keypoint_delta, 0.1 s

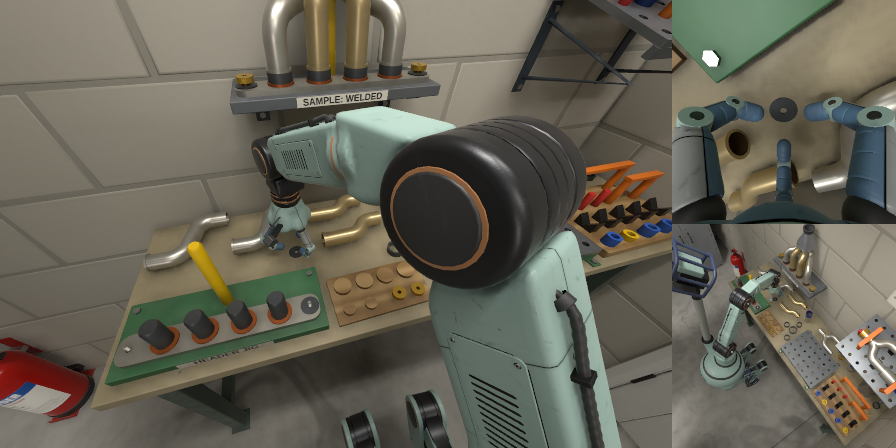R -104 472 401, 0 100 0, -70 0 72, 49, tips 0 -32 133, 28 16 133, -28 16 133. Base. Head -14 45. Camera 1259, 0 70 71, 100 0 0

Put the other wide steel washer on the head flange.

R501510501502500497496500503t500500500i500500500m500500500 B500500500
